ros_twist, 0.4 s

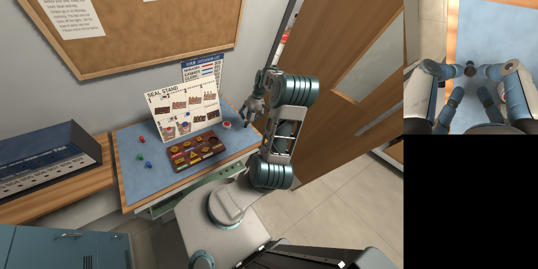R 414 -392 96, 0 1 -100, 58 81 1, 38, tips 0 -29 158, 28 0 157, 0 28 157, -29 0 158. Base. Head -26 52. Camera 8 130 694, 55 -27 -79, -44 -90 0

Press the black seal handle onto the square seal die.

twist: {linear: {x: 0.001, y: -0.004, z: -0.002}, angular: {x: 0.00, y: 0.00, z: 0.00}}
gripper: {position: 0.038}
thumb: {thumb_x: 0.000, thumb_y: 0.000, thumb_z: 0.000}
index: {index_x: 0.000, index_y: 0.000, index_z: 0.000}
middle: {middle_x: 0.000, middle_y: 0.000, middle_z: 0.000}
ring: {ring_x: 0.000, ring_y: 0.000, ring_z: 0.000}
cmd_vel: {linear: {x: 0.000, y: 0.000}, angular: {z: 0.000}}
head: {pan: 0.00, tilt: 0.00}
